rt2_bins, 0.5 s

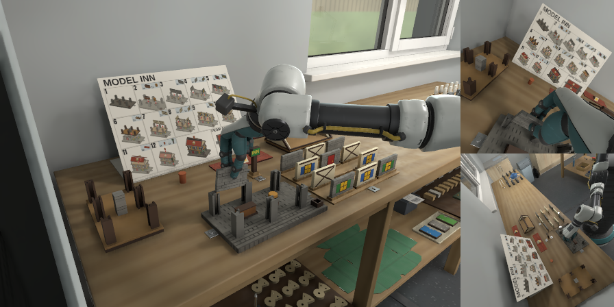R 627 -246 99, 11 7 -99, 72 -69 3, 4, tips 16 35 124, 24 53 126, 6 55 125, -10 42 56, -22 42 51. Base. Camera 456 328 400, 26 -88 -40, -96 -28 -2

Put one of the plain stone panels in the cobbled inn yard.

0 130 131 122 114 140 128 255 128 128 128 128 128 128 128 128 128 128 128 128 128 128 128 128 128 128
